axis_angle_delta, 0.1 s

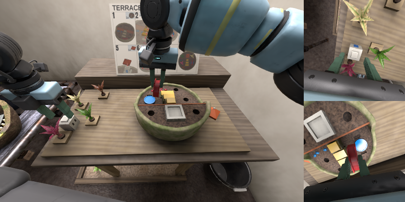R 547 41 150, 1 0 -100, 0 100 0, 21. L 394 357 95, 0 0 -100, 19 -98 0, 54. Base. Head 9 46. Camera 238 13 378, 69 11 -72, 16 -99 0

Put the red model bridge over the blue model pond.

right position: -1.2 2.1 -2.1; rotation: 0.06 0.01 1.00 7.3; gripper: 1.3
left position: 0.0 0.0 0.0
base: 0.0 0.0 0.0
